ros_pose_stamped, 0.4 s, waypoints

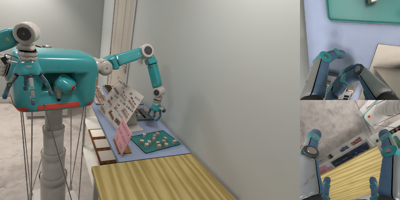R 442 -197 442, 0 0 -100, 0 100 0, 126, tips 0 -73 123, 72 0 123, 0 72 123, -72 0 123. L 141 660 80, -3 1 -100, 73 -68 -3, 0, tips 0 -24 80, 20 0 124, 0 5 96, -20 0 124. Base. Camera 1288 -327 759, -73 59 -34, 58 80 15
right_pose: {position: {x: 0.4419, y: -0.1970, z: 0.4416}, orientation: {x: 0.000, y: -1.000, z: 0.000, w: 0.000}}
right_gripper: {position: 0.1261}
right_thumb: {thumb_x: 0.0000, thumb_y: -0.0726, thumb_z: 0.1232}
right_index: {index_x: 0.0724, index_y: 0.0000, index_z: 0.1233}
right_middle: {middle_x: 0.0000, middle_y: 0.0724, middle_z: 0.1233}
right_ring: {ring_x: -0.0724, ring_y: 0.0000, ring_z: 0.1233}
left_pose: {position: {x: 0.1413, y: 0.6600, z: 0.0797}, orientation: {x: -0.917, y: -0.398, z: 0.014, w: 0.010}}
left_gripper: {position: 0.0000}
left_thumb: {thumb_x: 0.0000, thumb_y: -0.0238, thumb_z: 0.0795}
left_index: {index_x: 0.0203, index_y: 0.0000, index_z: 0.1236}
left_middle: {middle_x: 0.0000, middle_y: 0.0053, middle_z: 0.0964}
left_ring: {ring_x: -0.0197, ring_y: 0.0000, ring_z: 0.1235}
base: {forward: 0.0000, left: 0.0000, turn_left: 0.000}

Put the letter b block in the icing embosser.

right_pose: {position: {x: 0.4418, y: -0.1970, z: 0.4416}, orientation: {x: 0.000, y: -1.000, z: 0.000, w: 0.001}}
left_pose: {position: {x: 0.2458, y: 0.5993, z: 0.0741}, orientation: {x: -0.956, y: -0.294, z: 0.002, w: 0.001}}
left_thumb: {thumb_x: 0.0000, thumb_y: -0.0235, thumb_z: 0.0843}
left_index: {index_x: 0.0199, index_y: 0.0000, index_z: 0.1235}
left_middle: {middle_x: 0.0000, middle_y: 0.0120, middle_z: 0.0853}
left_ring: {ring_x: -0.0199, ring_y: 0.0000, ring_z: 0.1235}
